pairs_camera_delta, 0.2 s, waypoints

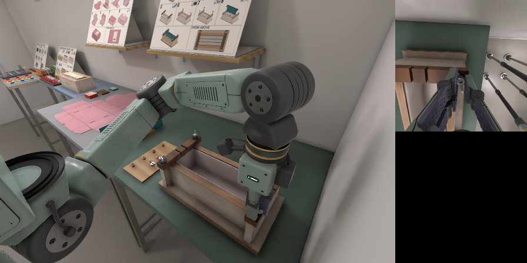R 116 154 376, 5 84 54, -60 46 -66, 11. Base. Camera 478, -5 -84 -54

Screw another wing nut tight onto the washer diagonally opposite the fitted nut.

position x=+0 y=-1 z=-1 rotation rx=+0.6 ry=+0.8 rz=+0.7 grip=-11 | base forward=+0 left=+0 turn_left=+0.0
